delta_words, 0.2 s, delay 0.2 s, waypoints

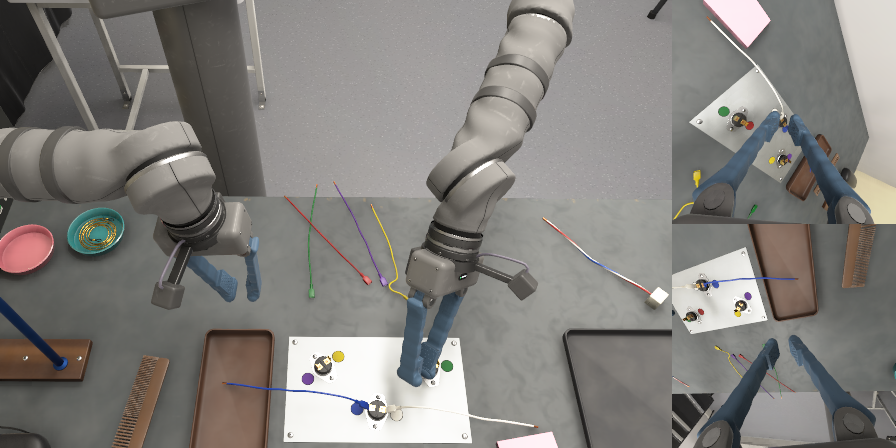R -123 685 372, 17 99 1, -98 17 7, 16. L 107 717 273, -20 77 -60, -66 -56 -50, 15. Camera 805, 0 82 57, 100 0 0

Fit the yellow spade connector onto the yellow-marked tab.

R right 29 up 27 away 20 tipnear 17 cw 4 tipright 6 open 23 L right 10 up 2 away 63 tipaway 15 ccw 1 tipright 8 open 3
